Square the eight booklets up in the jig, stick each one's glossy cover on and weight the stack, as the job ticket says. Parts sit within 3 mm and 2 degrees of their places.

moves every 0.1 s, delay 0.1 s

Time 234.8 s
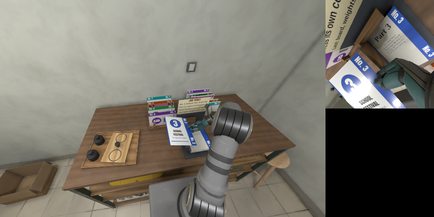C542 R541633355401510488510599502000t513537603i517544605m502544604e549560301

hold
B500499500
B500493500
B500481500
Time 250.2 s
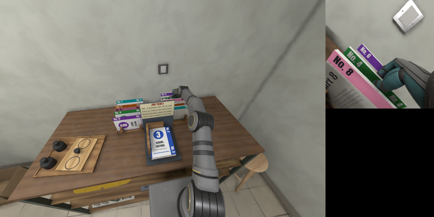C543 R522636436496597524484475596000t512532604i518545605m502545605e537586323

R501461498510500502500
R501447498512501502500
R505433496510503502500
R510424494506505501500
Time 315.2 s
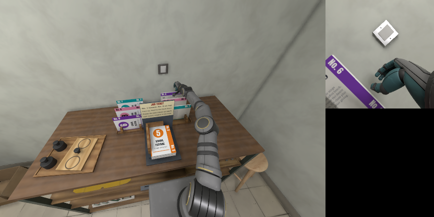C543 R523624450488581557483441579019t513523605i518555606m503555605e547598325

R488519504500504500500
R496520502497502500500
R498520501495501499500
R500520501494500499500
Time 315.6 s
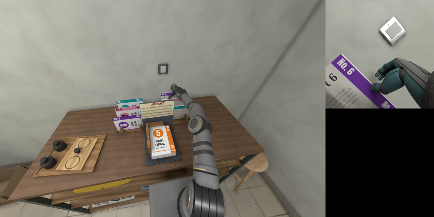C543 R519630452490581557487442580019t513523605i518555606m503555605e540599327

R500519501495500499500
R500513500
R500507500498500500500
hold
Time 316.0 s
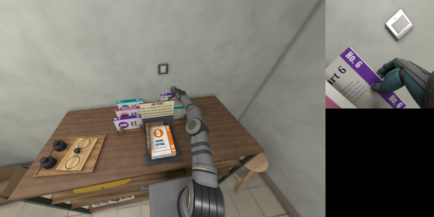C543 R519636452491584553486446583019t513523605i518555606m503555605e539604328

hold
hold
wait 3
R501500499
hold
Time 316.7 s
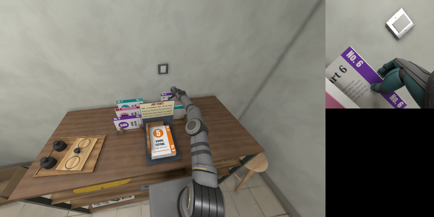C543 R519636452491585552486447584019t513523605i518555606m503555605e538605328

hold
hold
hold
Rt500507500i500493500m500495500
hold
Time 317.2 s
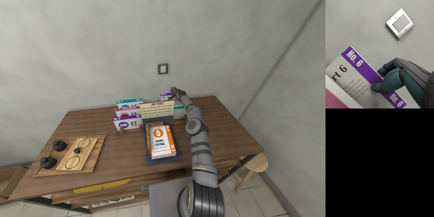C543 R519636452491585552486447583019t513523605i518555606m503555605e539604328

Rt500507499i500492499m500495500
R501499500t500507499i500492499m500495500
Rt500501499i500498499m500495500
Rm500495500
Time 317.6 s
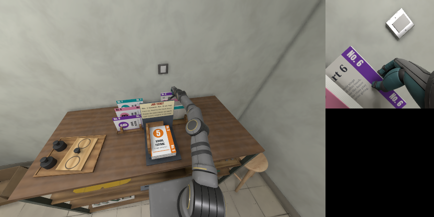C543 R519636452491585552486447584008t513529605i518548606m504549605e539604328

hold
Rt501518494i499488496m500496497
Rt504532485i498479491m501491495
Rt506541475i497473485m501487492
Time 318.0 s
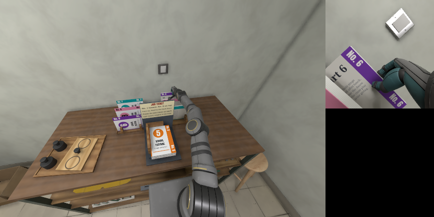C543 R519636452491585552486447584004t513529604i518546605m503546605e539605328

R500494500502500500500
R500484500505500500500t506538476
R500471500509500501500
R501458499512500502500
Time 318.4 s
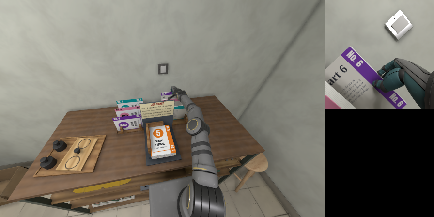C543 R519634452491584554486445583002t512531604i518545605m501546605e539603328

R504447496511501502500
R509438492505503501500
R516431486498505500500e510462484
R525427477490508499500m503486491e512461481
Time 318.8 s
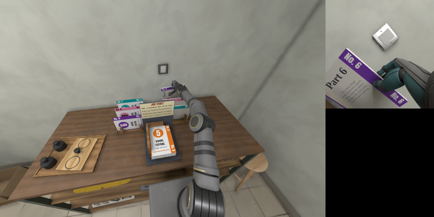C543 R520617450491579561488439578001t511531604i518543605m501545604e540592325

R531430467485511499500t507539475i498477486m503489493e512460478
R533437460481513499500
R535450454478514499500
R536463449476516500500
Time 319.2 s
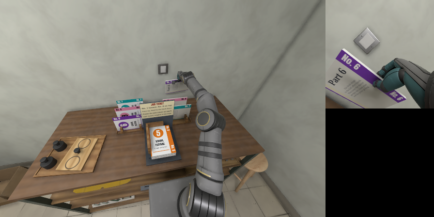C543 R530597440498588548497452588001t511531604i518543604m506546604e544580319

R537477445474517501500
R538489441473518503500t510538476i498479487m498487493
R538500440472518504500
R538508439472519506500t513538476i498481489m499484491
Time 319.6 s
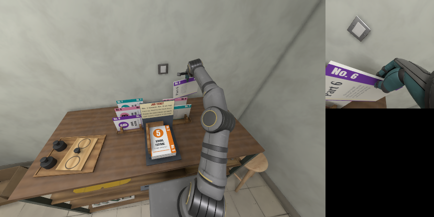C543 R541590423503597522515477596000t507531603i517541604m502547605e545571312

R536515440472519507500t513539475i498480488m504486492
R534520440473519508500m503488494
R529524442473519510500
R524526444474519511500e514495488
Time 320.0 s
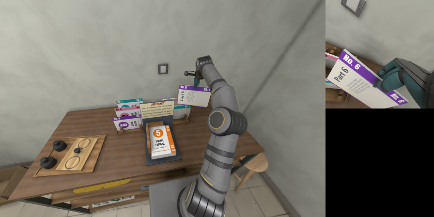C543 R552595403497600493535507593001t511531604i518543604m502545604e548565305

R517528447474519513500
R511529449475519514500
R504529452476519515500
R497530454477520516500
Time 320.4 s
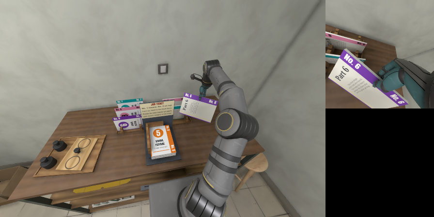C543 R562603386479593470550537578001t511531604i518543604m502545604e557563301

R491530457478520517500
R485531459479520518500
R479531461480520519500
R474531463482521520500
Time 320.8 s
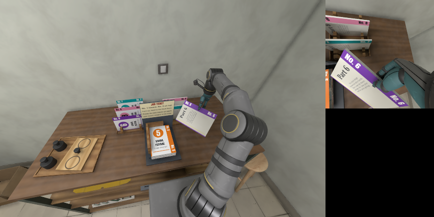C543 R558612372455578457555562555000t511530604i518543604m502544604e559562298

R470531465483521521500
R467531466484521522500
R465532467486521523500e510497486
R463532468487521523500
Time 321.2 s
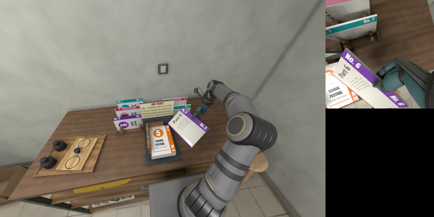C543 R548622361430557457548582530000t512530604i518543604m502544604e561560294

R463533470489521524500
R462534471490521524500
R463533474492521524500
R465531477494519522500
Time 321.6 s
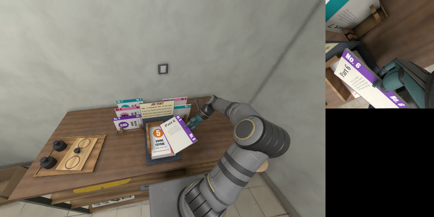C543 R535632351410532470530595510000t512530604i518543604m502544604e564559289

R470526482496516518500
R477520486497513514500
R485513491498509509500
hold
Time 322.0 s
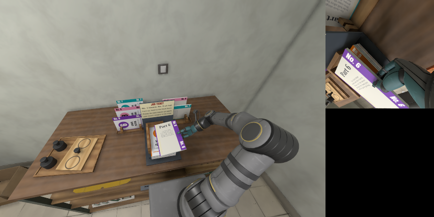C542 R522640346402512485512599502000t512530604i518543604m502544604e564561288

hold
hold
R500500500500500501500
hold
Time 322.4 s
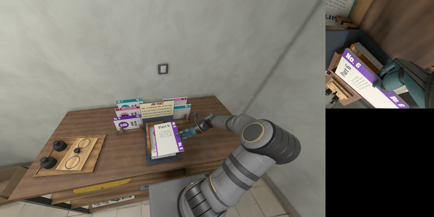C543 R524640345401509489509600501000t512530604i518543604m502544604e568560287

hold
R497505507500501498500
R494510513500502496500
R491515517500503493500
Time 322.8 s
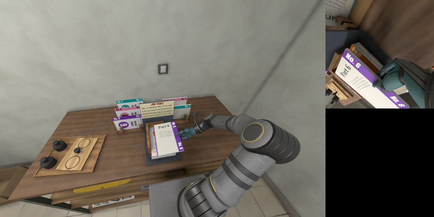C542 R521642347401510488510600501000t512530604i518543604m502544604e566562288

R491517517501503492500
R493519512501503490500
R496521507501502490500
R498520503501501490500
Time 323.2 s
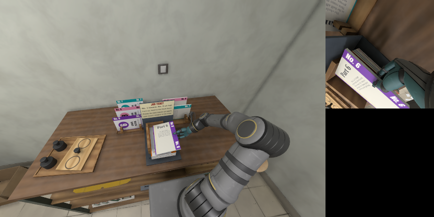C543 R521647351402519492519598502000t512530604i518543604m502544604e567562291

R499518501501500491500
R500512500501500493500
R500507500
Re501500500
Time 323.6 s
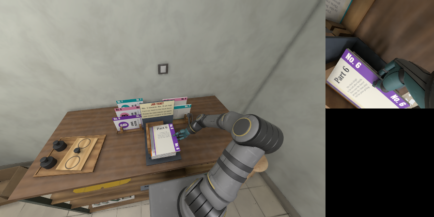C542 R518654352404528492528596503001t512531604i518544605m502544604e563563294

Ri498477486
hold
hold
Rt506531484i499482490m502491495
Rt502512496i500493497m501497498
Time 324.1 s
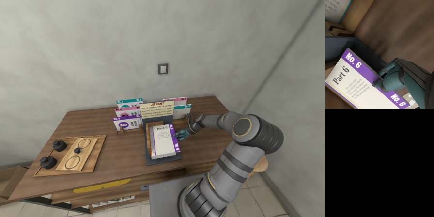C542 R521655355404529492528596503001t512531604i517544605m502545604e566564297

Rt500499500i500501500m500501500
Rt500499500
Rt500498500i500501500m500501500
Rt501498500i500502500m500502500
Rt501496500i500505500m500505500
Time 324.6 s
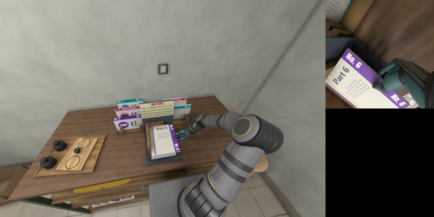C543 R516653351405529493529596503006t511528604i518547605m502547605e561562293

Rt501498500i500505500m500505500
Ri500505499m501505500
Ri500502500m502502500
R501500501t501501500m501500500
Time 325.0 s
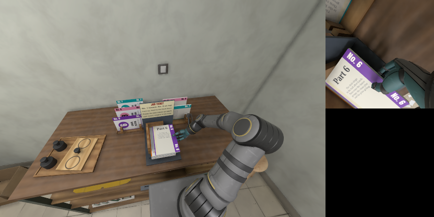C542 R521655355405529492529596503014t512526604i518552605m502553605e566564297

R507501502i500499500m501499500
R514501503i500499500
R520500502
R521498501499498499500
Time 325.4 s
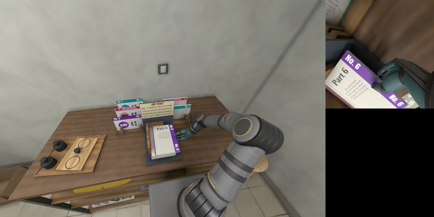C543 R519654351405529492529596503013t513527604i518552605m503552605e562563293

R516495497500496499500
R509492492500493499500
R502491490500492499500
R496492491500494499500
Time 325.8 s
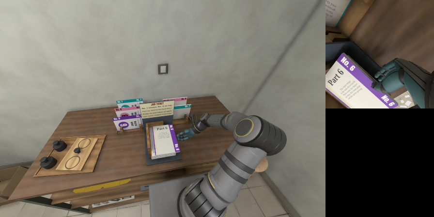C543 R523652350405530488529595504013t513527604i518552605m504552605e562563292

R490495494500496499500
R485498496
R481499498
R480500499
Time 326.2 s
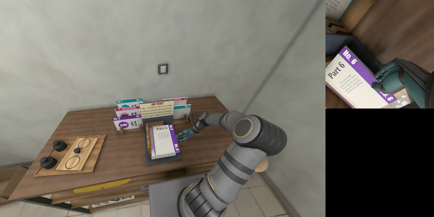C542 R525652352406531484530595505013t513527604i518552605m504552605e565562296

R482499501
R487500504
R492500504
hold
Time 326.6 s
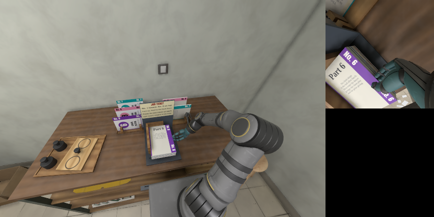C542 R520652352406531483530595506013t513527604i518552605m504552605e563562296

hold
Rm500500501
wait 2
R505498501
R510496502
R514487503e503498493
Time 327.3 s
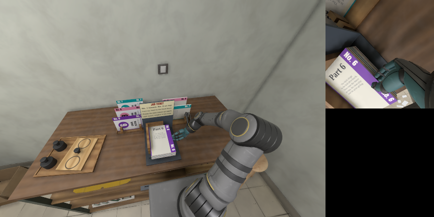C542 R520652353406531483530595506013t513527604i518552605m503552606e563562297

R514477503
R508468503500498499500
R502464503500496497500
R492466504501492493500
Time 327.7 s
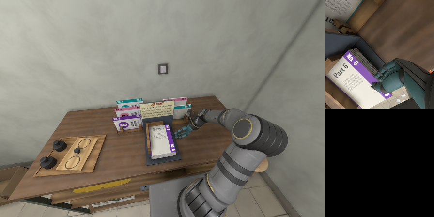C542 R524645354407531483531595506013t513527604i518552605m503552606e563560294

R482470504502489490500
R469475504504484486500
R459479504506480483500
R451483505508477481500
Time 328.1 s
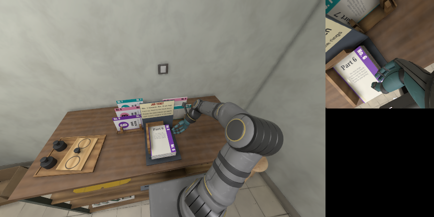C542 R518636354414543472541590513013t513527604i518552605m503552606e555556292

R446485505510475480500
R443487505512474480500
R442489505514474480500
R442491505515474481500
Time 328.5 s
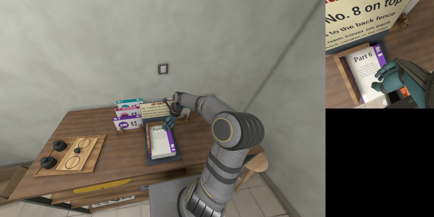C543 R497630351435563457553577535013t513527604i518552605m503552606e542554290

R442492505516474482500e476506517
R442493505518474484500e475507517
R442493505519474485500e473508516
R443494505520474487500e471509514
